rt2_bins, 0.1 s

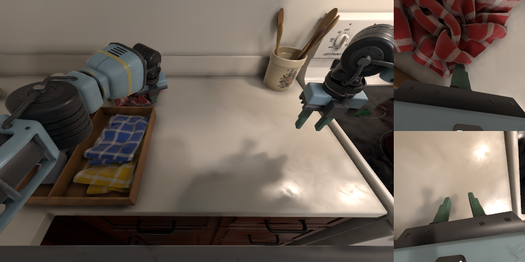R 481 -309 1034, 8 -1 -100, -16 -99 0, 41. L 725 180 930, 27 12 -96, 42 -91 1, 0. Base. Head 0 49. Camera 158 0 1374, 66 0 -75, 0 -100 0

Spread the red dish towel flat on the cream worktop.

0 128 128 128 128 128 128 159 128 128 128 128 128 128 255 128 128 128 128 128
